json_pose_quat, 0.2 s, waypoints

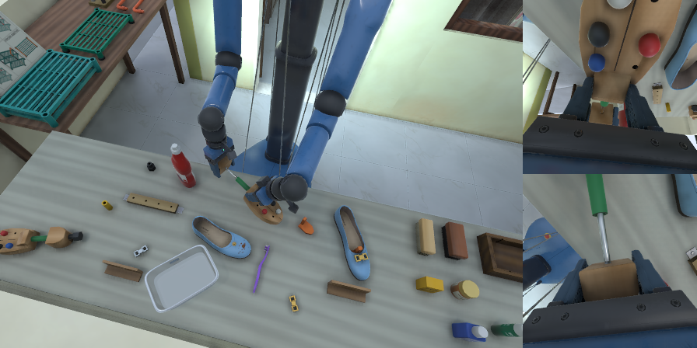R 478 -87 123, 12 17 -98, 93 -37 5, 62. L 536 55 137, -17 -55 -82, 92 -39 6, 48. Base. Camera 941 181 980, -49 -13 -86, -34 94 5
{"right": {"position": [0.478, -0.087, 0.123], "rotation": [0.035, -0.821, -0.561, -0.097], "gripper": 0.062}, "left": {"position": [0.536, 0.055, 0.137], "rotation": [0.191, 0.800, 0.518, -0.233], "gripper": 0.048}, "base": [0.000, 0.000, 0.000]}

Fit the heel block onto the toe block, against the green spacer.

{"right": {"position": [0.480, -0.082, 0.123], "rotation": [0.035, -0.823, -0.556, -0.105], "gripper": 0.053}, "left": {"position": [0.535, 0.055, 0.138], "rotation": [0.189, 0.801, 0.517, -0.234], "gripper": 0.038}}
